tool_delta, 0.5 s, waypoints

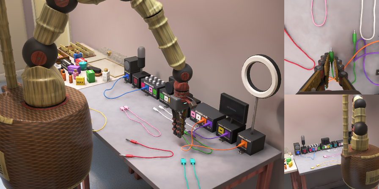R 165 830 1378, 0 100 0, 83 0 55, 11. Base. Camera 1697, 0 43 90, 100 0 0

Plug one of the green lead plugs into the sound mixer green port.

R586461480501500535489 B500500501
